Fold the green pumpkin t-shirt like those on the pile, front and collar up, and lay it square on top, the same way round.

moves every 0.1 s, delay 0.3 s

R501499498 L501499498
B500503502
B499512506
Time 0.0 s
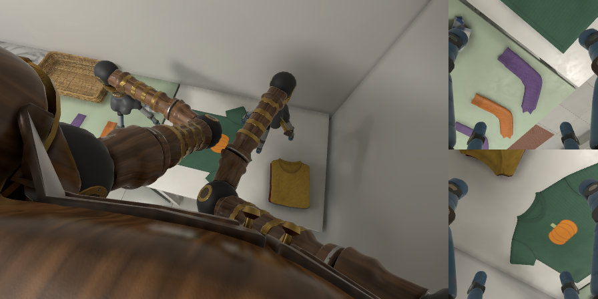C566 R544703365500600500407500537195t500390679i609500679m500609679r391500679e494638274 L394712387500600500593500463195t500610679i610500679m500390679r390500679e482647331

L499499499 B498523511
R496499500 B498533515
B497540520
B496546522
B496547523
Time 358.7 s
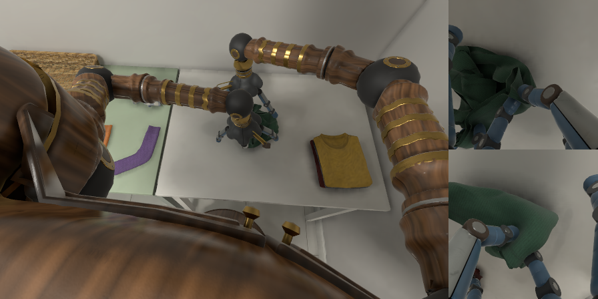C566 R521692386516598487548504587003t500479677i615500677m500501677r373500673e584590328 L519692347517598511496512401000t500502677i616500677m500482675r385500677e404620354

R482509500 L482509500
R483508500e479505502 L483508500500500501500
R483508499500500502500e480504502 L484508499
R484507500 L484507500500500502500
R485507500 L484507500
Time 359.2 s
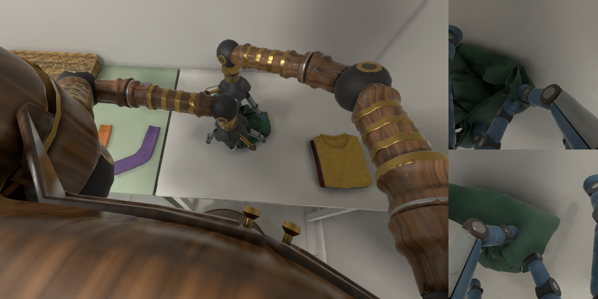C566 R510698387515598487548504588003t500479677i615500677m500501677r373500673e573595329 L508698348516598511496512401000t500502677i616500677m500482675r385500677e394619349

R485506499501499501500 L485507500
R486505499 L486506499500500501500
R487505500501500502500 L487505499e491493498
R488504500 L488505499500500501500
R493502499 L493503499
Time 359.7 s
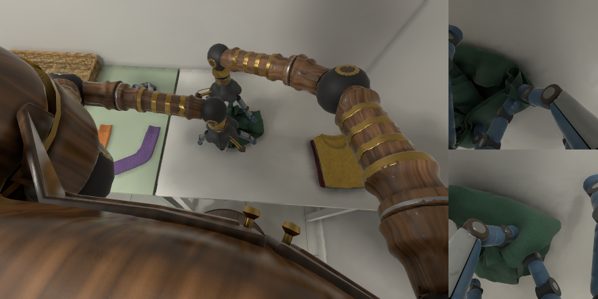C566 R501702387513598487547505588003t500479677i615500677m500501677r373500673e564597329 L499702349514598511496512401000t500502677i616500677m500482675r385500677e386617345

L498500499
hold
hold
hold
hold
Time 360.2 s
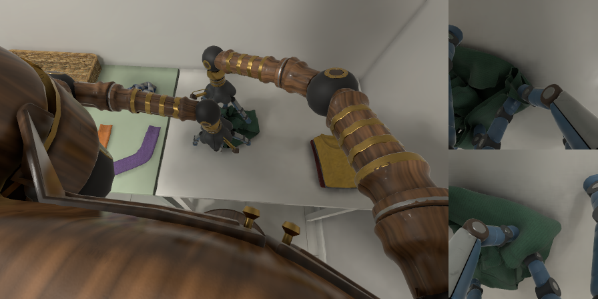C566 R497704388512599487547506588003t500479677i615500677m500501677r373500673e560598329 L494704349513598511496512401000t500502677i616500677m500482675r385500677e383615344

R501499498
hold
hold
hold
R501499499t500518490i503500499m500474479r495500497 Lt500484488i503500499m500525485r497500499
R501499500t500510495i515500492m500493491 L501499497t500499496i514500493m500512494r486500493
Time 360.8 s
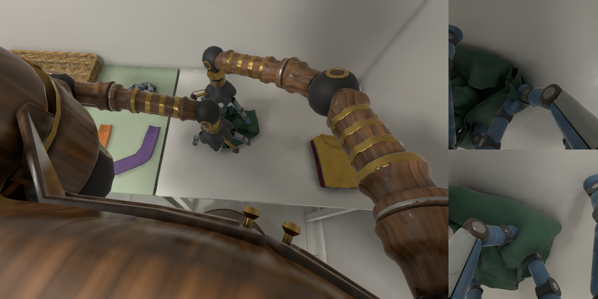C566 R497704388512599488547506588003t500479677i615500677m500501677r373500673e560598329 L494704349513598511496512401000t500502677i616500677m500482675r385500677e383615344

R501499501t500499500i517500491m500516499r490500492 L501499496t500515501i521500488m500497501r479500487
R501499501t500495502i520500488m500523501r485500488 L500500496t500520502m500491503r476500484
R501499501500500500500t500494503i516500489m500524503 L500500496t500522502i516500488m500488504r482500487
R500499501i512500491m500515503r491500492 L500499496t500512502i512500491m500493503r491500493
R500499501i507500494m500505501 Lt500503500r496500497
R501499500m500499501r498500498 L500500497t500499500
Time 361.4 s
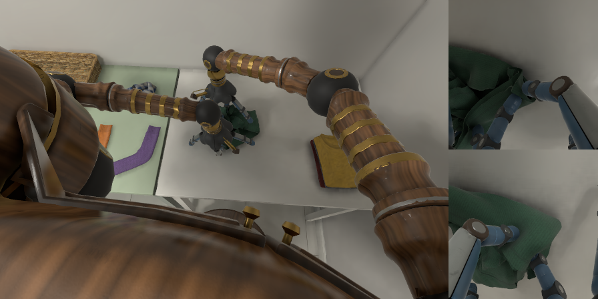C566 R497705388511599487547506588016t500478677i633500668m500514676r363500665e560599329 L494704348513598511496512401015t500515677i634500667m500481676r364500665e383615344

R501499499t500501499 Lt500499500
Rm500499500
hold
hold
hold
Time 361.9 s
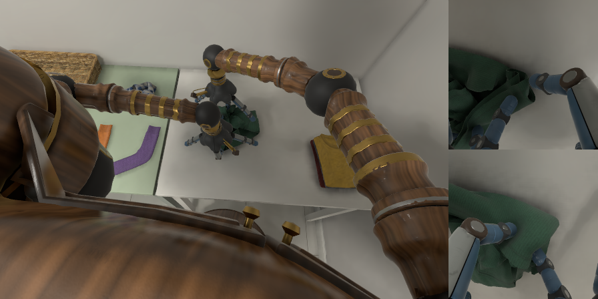C566 R497705389512599487547506588034t500473679i646500658m500527679r354500657e559599329 L494705347513598511496512401033t500526679i646500658m500474679r354500657e383616343

R501489499t500498500m500502500 L500492498t500502500m500499500
R501479499 L500485498
R501472499e505485505 L501481498
R501470499e505483505 L501479497
R502471500e506484503 L500477498
R503475500501500501500 L500476498
R508478501502500502500 L499477499500501502500
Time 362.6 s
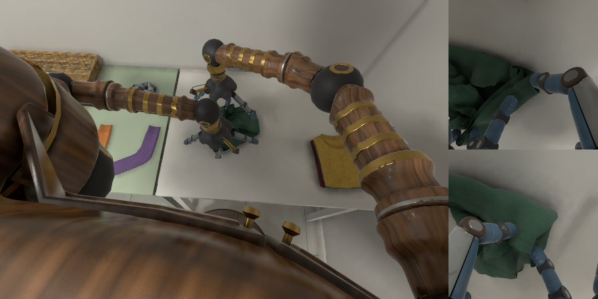C566 R497697389512599488547505588035t500473679i646500658m500527679r354500657e562595330 L494699347513598511496512401035t500528679i646500658m500473679r354500658e382614344

R514479501502500502500 L498478500499502503500
R521480501502500502500 L494479502498504503500
R528481501502500503500 L490480505498504503500e495476509
R535482501502500503500 L486481507498504504500e492475507
R541484502502500503500 L483481508497505504500e490476503
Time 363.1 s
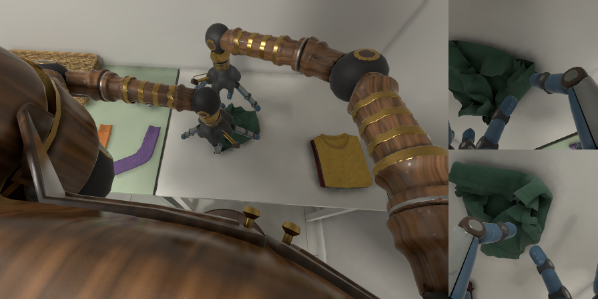C566 R500684391509599491547504588035t500472679i646500658m500527679r354500657e571587332 L493687347512599510494511401035t500528679i646500658m500473679r354500658e382609347

R546487502502500502500 L479483510497504504500e486476500
R549489502502500502500e540493488 L477486511498504504500e485476498
R551491502502500502500e539494486 L477488512498504503500e485477496
R551492502502500502500e538495484 L476490512498504503500
R548495501501500502500 L477492511498503503500
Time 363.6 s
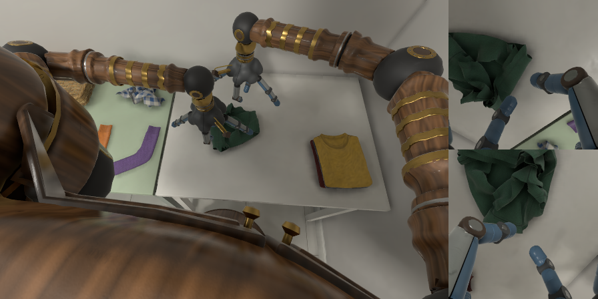C566 R519676392505600495547502588035t500472679i646500658m500527679r354500657e593583327 L484677351506600505485506401035t500528679i646500658m500473679r354500658e377596349

R545496501501500501500 L479494510498502503500
R539498501501500501500 L482496509499502502500
R532499501501500501500e516500490 L486498508499502502500
R518499500 L492498504
R506499499
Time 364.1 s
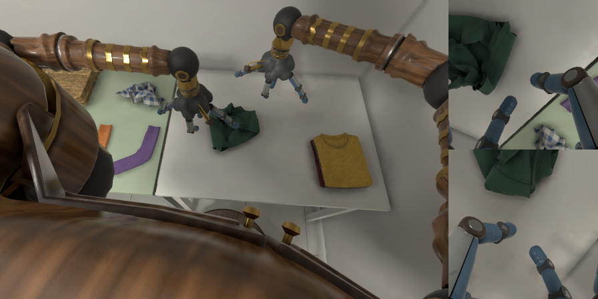C566 R546672394501600499546500589035t500472679i646500658m500527679r354500657e614581318 L471672358501600501479501402035t500528679i646500658m500473679r354500658e368585346

hold
hold
hold
hold
hold
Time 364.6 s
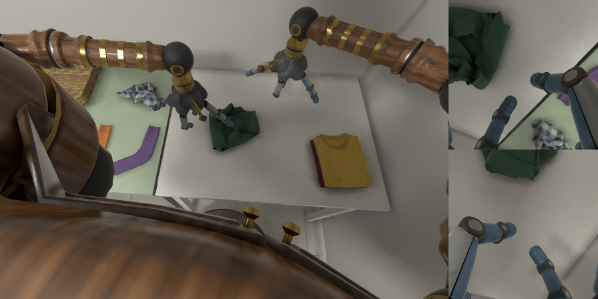C566 R554672395500600500546500589035t500472679i646500658m500527679r354500657e619581315 L467672360500600500477500403035t500528679i646500658m500473679r354500658e366583344

L502499498
hold
hold
hold
L504502503500499499500t500499500m500501500
L509505507500497499500
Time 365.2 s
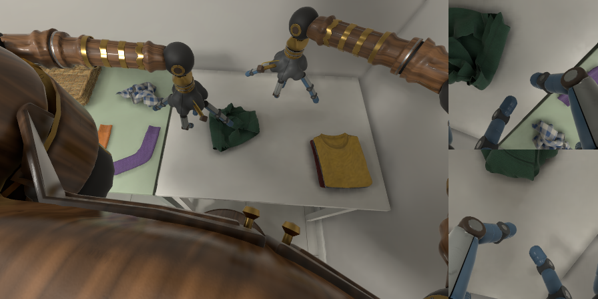C566 R554672395500600500546500589035t500472679i646500658m500527679r354500657e619581315 L467672360500600500477500403035t500528679i646500658m500473679r354500658e366583344

L513507510500495498500t500499500
L515508513500493498500
L517510515499492497500
L519511516499492497500
L520512517500492497500e516515509
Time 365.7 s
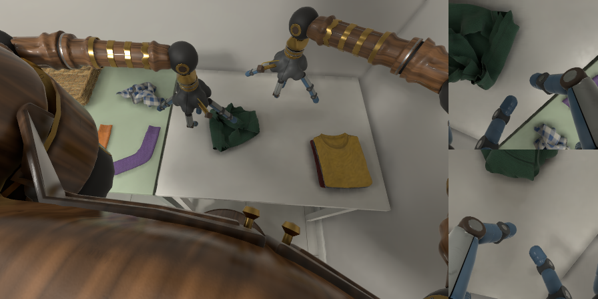C566 R554672395500600500546500589035t500472679i646500658m500527679r354500657e619581315 L471674363501600500481500402034t500527679i646500658m500474679r354500658e369586346

L521513519500491496500e516514509
L522513519500491496500
L521512519500491496500
L521512518500491496500
L519512517500491497500
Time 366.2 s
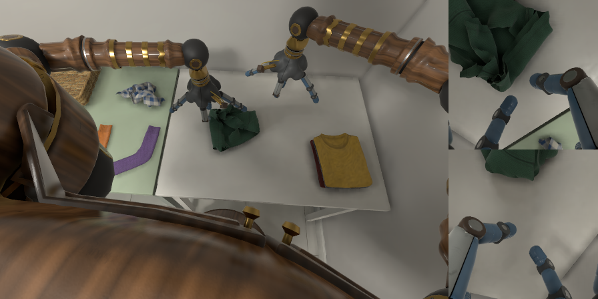C566 R554672395500600500546500589035t500472679i646500658m500527679r354500657e619580315 L481681373507600498497498400033t500527679i646500658m500474679r354500658e376594350

L518510515500493497500
L516508513500494497500
L513507510501495498500e512508504
L510505508501495498500e510505504
L505503504
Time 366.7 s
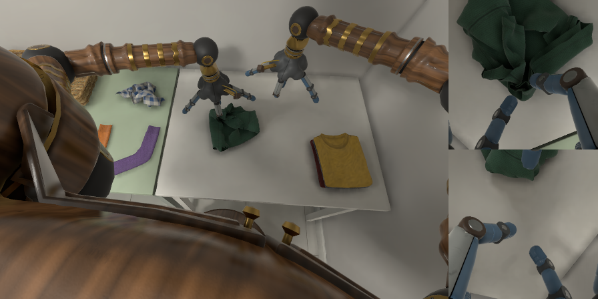C566 R554672395500600500546500589035t500472679i646500658m500527679r354500657e619580315 L492688383513599498513496401033t500527679i646500658m500474679r354500658e384603352

hold
hold
hold
L502503498500501500500
L502507498500502500500
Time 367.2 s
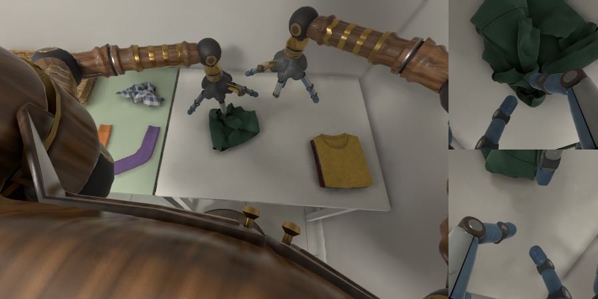C566 R554672394500600500546500589035t500472679i646500658m500527679r354500657e619580315 L496690387516599499519496402033t500527679i646500658m500474679r354500658e387605353

L502511499501503500500
L501514499501503501500
L502515498501504501500
L502515498501504500500
L502516498501504500500
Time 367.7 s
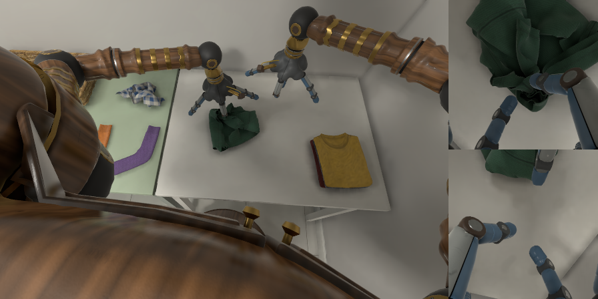C566 R554672395500600500546500589035t500472679i646500658m500527679r354500657e619580315 L497695387516599499516496401033t500527679i646500658m500474679r354500658e388607353

L502515498501504500500e506504501
L502512498501503500500e505502502
L501508499501502500500
L501504498
hold
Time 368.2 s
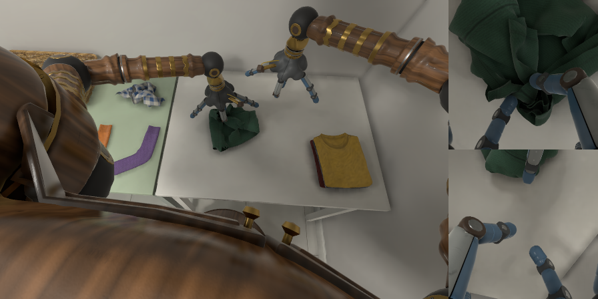C566 R554672395500600500546500589035t500472679i646500658m500527679r354500657e619580315 L498704387515599499508498400033t500527679i646500658m500474679r354500658e391610353

hold
L500499499
hold
hold
hold
L500499500
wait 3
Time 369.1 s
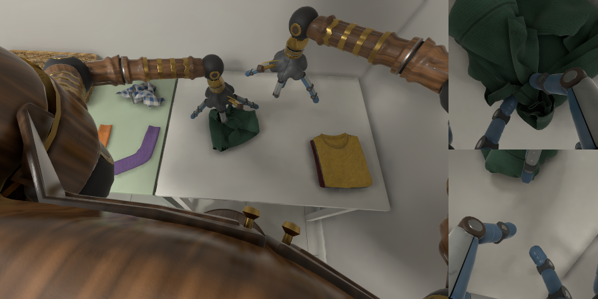C566 R554672395500600500546500589035t500472679i646500658m500527679r354500657e619580315 L498705387515599499507498400033t500527679i646500658m500474679r354500658e391611353

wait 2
L500502497
L499505497500500499500
L499504498
L499502499
Lm500499500
hold
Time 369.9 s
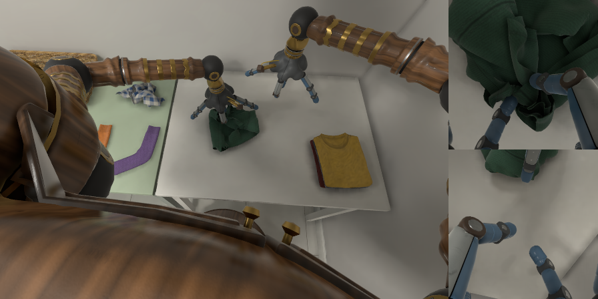C566 R554672395500600500546500589035t500472679i646500658m500527679r354500657e619580315 L497706387516599499507498400033t500527679i646500658m500474679r354500658e391611352

Lt500497500m500503500
Lt500495500m500505500
L500499498t500495500
Lt500495500m500505500
Lt500495500m500505500
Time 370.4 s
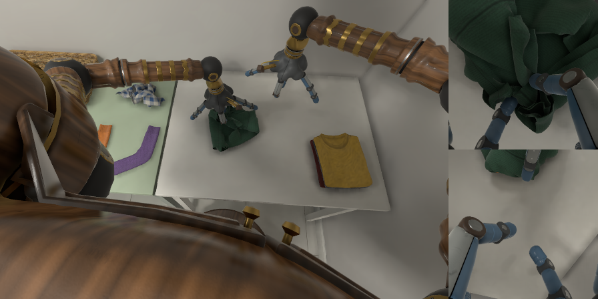C566 R554672395500600500546500589035t500472679i646500658m500527679r354500657e619580315 L497707387516599499507498400032t500526679i646500658m500474679r354500658e391612352

Lt500495500m500506500
Lt500495500m500506500
Lt500494500m500506500
Lt500494499m500507499
Lt500494499m500507499
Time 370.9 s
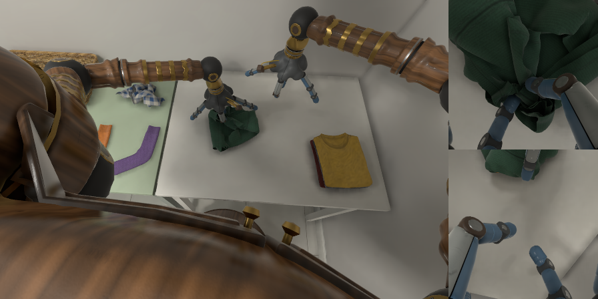C566 R554672395500600500546500589035t500472679i646500658m500527679r354500657e619580315 L497707387516599499507498400016t500518679i646500658m500482680r354500658e390612352

Lt500494500m500507499
Lt500494500m500507499
Lt500493499m500509500
Lt500492496i499500500m500513496
Lt500482489i496500504m500527483r503500503
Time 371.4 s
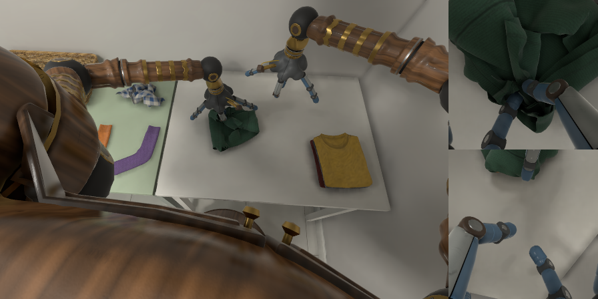C566 R554672395500600500546500589035t500472679i646500658m500527679r354500657e619580315 L497707387516599499507498400004t500511680i646500658m500487681r354500658e390612352

Lt500473482i492500506m500539472r507500506
Lt500470480i492500506m500542469r508500507
Li492500506r508500506
Li492500506r508500506
Li492500505r508500506
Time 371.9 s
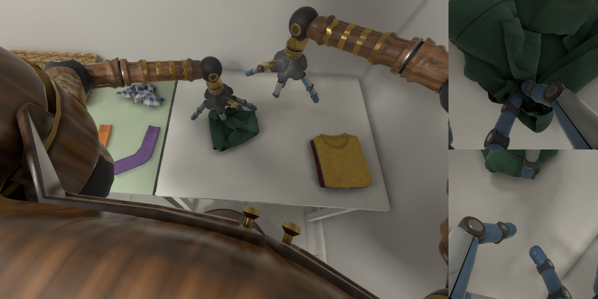C566 R554672395500600500546500589035t500472679i646500658m500527679r354500657e619580315 L497707387516599499507498400001t500510681i640500663m500490682r358500662e390612352

Li492500505r508500505
Li492500505r506500504
Li492500505
Li491500505r504500502
Lr503500502
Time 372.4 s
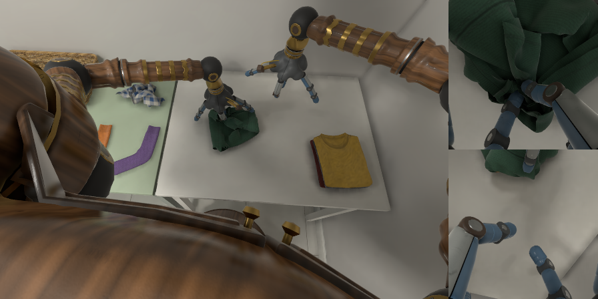C566 R554672395500600500546500589035t500472679i646500658m500527679r354500657e619580315 L497707387516599499507498400000t500510681i628500671m500490682r371500671e390612352

Li495500502r503500502
Li496500501r503500501
Lr501500500
Lr501500500
Lr503500501
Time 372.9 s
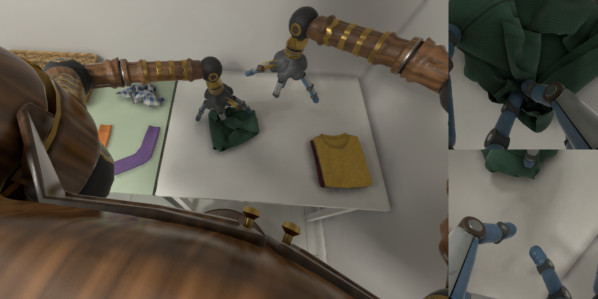C566 R554672395500600500546500589035t500472679i646500658m500527679r354500657e619580315 L497707387516599499507498400000t500510681i617500676m500490682r376500674e390612352

Lr504500502
Lr504500502
Lr504500502
hold
L500496499
L500492500r502500500
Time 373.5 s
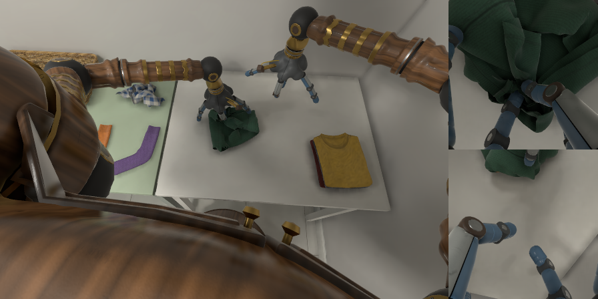C566 R554672395500600500546500589035t500472679i646500658m500527679r354500657e619580315 L497707387516599499507498400000t500510681i615500677m500490682r381500676e390612352

L500489500500500501500
L500487500
L499486500
L499487500
L500489499
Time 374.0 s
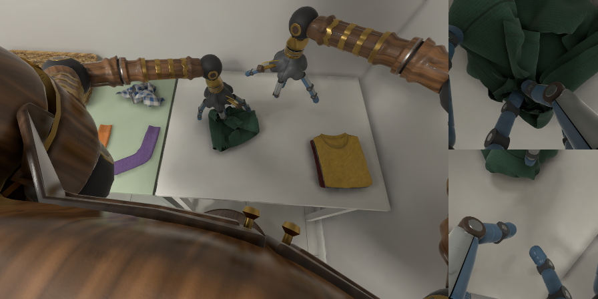C566 R554672395500600500546500589035t500472679i646500658m500527679r354500657e619580315 L497704387516599499507498400000t500510681i615500677m500490682r385500677e390611352

L500491499
L500494499
hold
hold
hold
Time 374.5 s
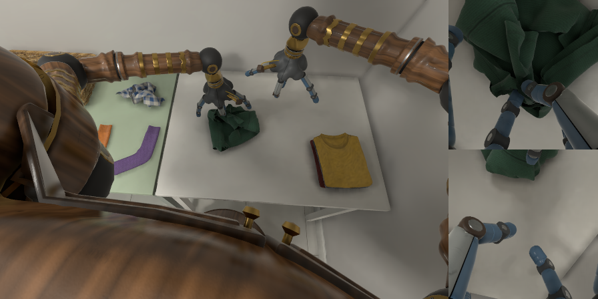C566 R554672395500600500546500589035t500472679i646500658m500527679r354500657e619580315 L496698387516599499507498400000t500510681i615500677m500490682r385500677e389608353

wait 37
R500499499500493500500t500501500m500499500 L499496498500501501500e501494504
R500500499500485500500i499500500r501500501 L497493497500503501500
R500500498500483500500i500500499r500500501 L495490496501506501500
R500500498500483500500i501500499 L494489495501507501500
R500500498501483500500e497497503 L493488494501508501500
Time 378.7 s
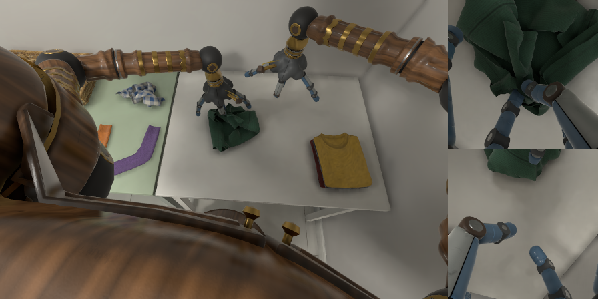C566 R554672395500600500540500592035t500473679i646500658m500527679r354500657e619580315 L496697387515599499506498400000t500510681i615500677m500490682r385500677e389607353

R500501498501483500500 L493488493501508501500
R500501499500483500500 L492489491501509501500
R500502499500483500500 L491490491501510501500
R499502498500483500500 L491492490501511502500
R499502498500483500500 L491494489501511502500
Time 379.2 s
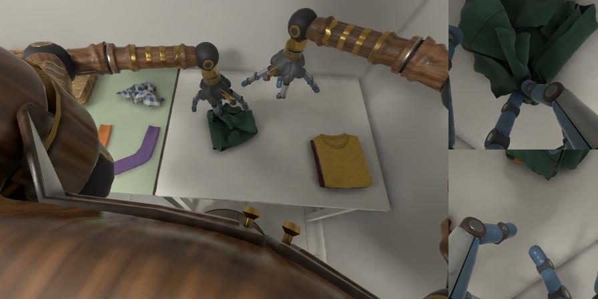C566 R554673394500600500507500600034t500473679i646500657m500527679r354500658e619579315 L492692384513599499492500400000t500510681i615500677m500490682r385500677e386601354

R499502499500483500500 L492495487501511501500e495489501
R499502498500483500500e496498503 L491495487501512501500
R499503498500483500500 L492495487501511501500
R499502499500483500500 L492496488501510501500
R498503499500483500500 L493498488501509501500
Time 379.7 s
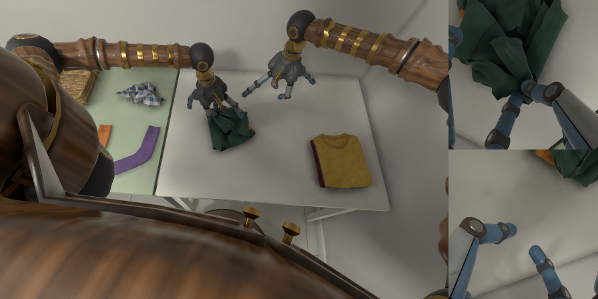C566 R553675395500600500475500597034t500473679i646500657m500527679r354500658e618580316 L487688379511599499471502404000t500510681i615500677m499490682r385500677e381596353

R498503498500483500500 L494498488500508501500
R498503498500483500500 L495498490500507501500
R498503498501484500500e496501502 L496499492500505501500
R496505498501484500500 L498499495500503501500
R494505497500484500500
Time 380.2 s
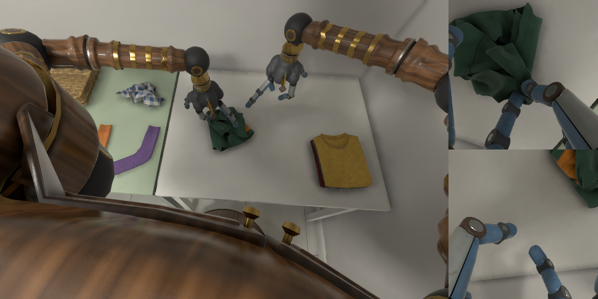C566 R552676394500600500444500583034t500473679i646500657m500527679r354500658e617580316 L482687373509600499455503411000t500510681i615500677m499490682r385500677e378591352

R491507497500484500500
R489507497500485500500e491502505
R486508495500485500500
R484508495500484500500 L500499498
R482509494500484500500
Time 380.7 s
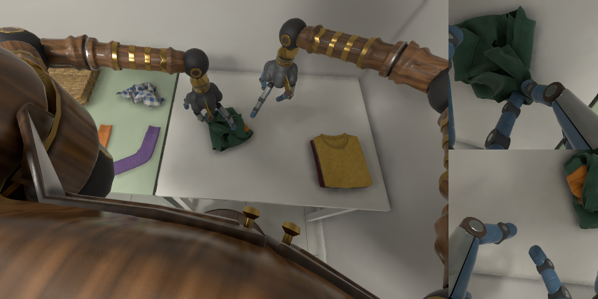C566 R548680394500600500421500562034t500473679i646500657m500527679r354500658e615582317 L481687372508600499451503413000t500510681i615500677m499490682r385500677e377591352

R481510494500484500500
R480510494501485500500
R480510495501485500500e485505506
R479511494500484501500e483505507
R480510494500485501500
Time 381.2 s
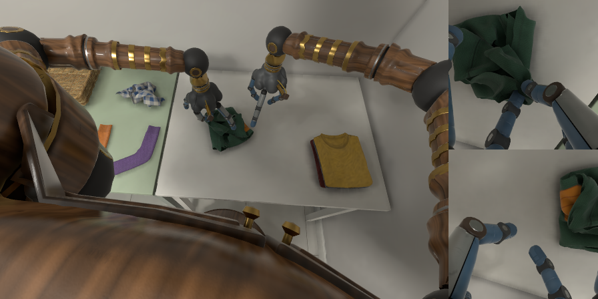C566 R539685392501600500407501536034t500473679i646500657m500527679r354500658e609584320 L481687372508600499451503413000t500510681i615500677m499490682r385500677e377590352

R487506495500491500500
L501499499501500500500
R501499499
R501499499
hold
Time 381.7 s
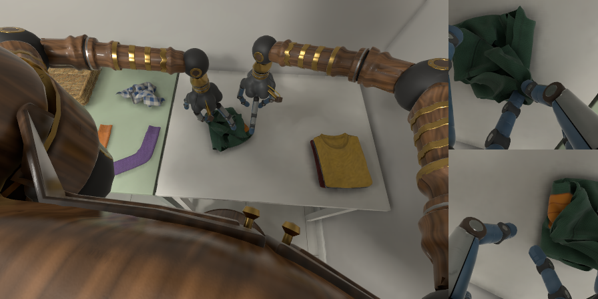C566 R530691390500600500401501513034t500473679i646500657m500527679r354500658e603586323 L482687372508600499451503413000t500510681i615500677m499490682r385500677e377591352

hold
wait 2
R498499497500497502500 L500498498500501498500
R496499495500494503500i498500502m500499500r502500501 L499498498500503496500
R494499494500492504500t500502500i499500500m500498500r500500499 L499499498500504494500
R492499493499489505500t500501500i499500501m500499500r499500500 L499499498500504493500
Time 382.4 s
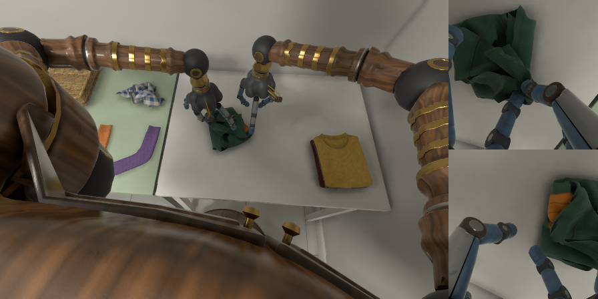C566 R529691390500600500401500513034t500473679i646500657m500527679r354500658e603586323 L482687372509600499451504413000t500510681i615500677m499490682r385500677e377591352

R491500492499487506500i499500501m500499500r500500501 L499498498501503494500
R491500492499487507500t500501500i501500499r499500500 L499498499501502495500
R490501491499486507500i499500501m500499500r501500501e500508498
R489501491499485507500i498500501e499506499 L501499498500501499500
R489502490499485507500i501500499r499500499e498508499 L501499498
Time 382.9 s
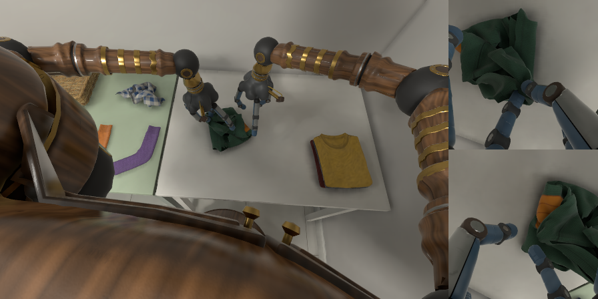C566 R525691387492600498400492495031t500475679i645500658m500525679r354500658e605589321 L481687372518598499447509416000t500510681i615500677m499490682r385500677e371592346

R489503490500487506500i499500500m500499500r501500500 L500499499500500500500
R489505491500489504500t500502500i502500498m500498500r499500499
R489507491500490503500t500501500i501500500r500500501
R490508492501491503500i500500501r501500501
R492508492501493502500i500500501r501500500
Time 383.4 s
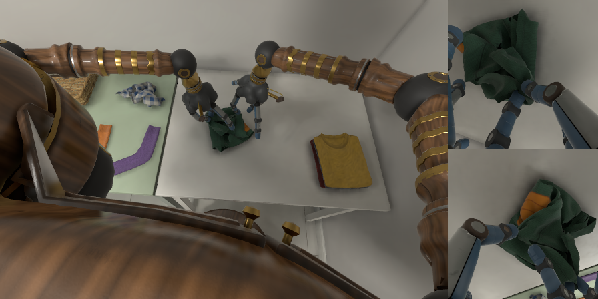C566 R518692382481598492408480467029t500476679i644500659m500524679r356500659e606592320 L481687372521598499446511417000t500509681i615500677m498490682r385500677e369592344

R494507493500494502500t500501500i500500499r499500499
R495506494500495501500i501500499
hold
Rr496500496
hold
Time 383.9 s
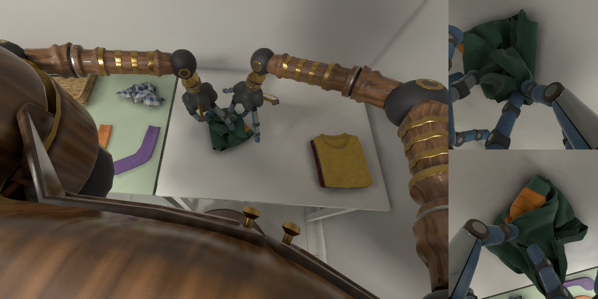C566 R513697379478597490415476454026t500477679i644500659m500523679r358500661e604597319 L481687372521598499446510417000t500509681i615500677m498490682r385500677e370592344

Rr497500497
Rr496500496
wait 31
R500503498t500498500m500502500
R499506498
R498510498
R498512498e493507500
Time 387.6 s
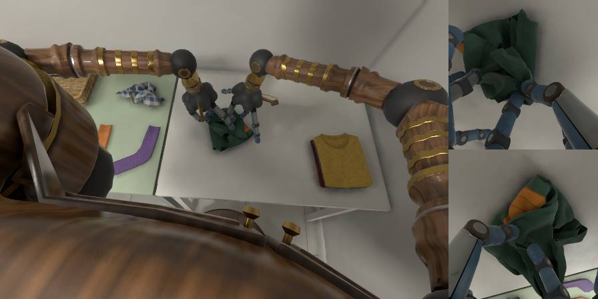C566 R513697378479597489415476453026t500478679i646500658m500523679r357500660e603597319 L481687372521598499446510417000t500509681i615500677m498489683r385500677e370592344

R498513498500499501500e492506501
R498512498
R499510498
R499507498
R499504498
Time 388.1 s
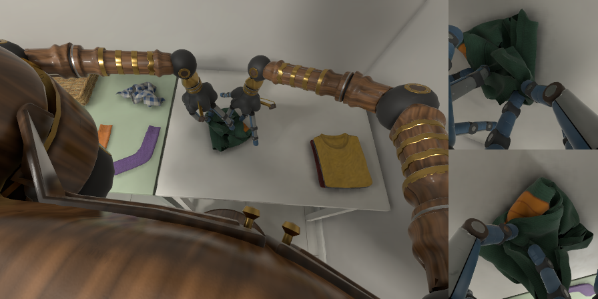C566 R512704378478597489416475452029t500476679i646500658m500525679r357500660e601600319 L481687372521598499446510417000t500509681i615500677m498489683r385500677e370592344

hold
R501499499
hold
hold
hold
R500501498
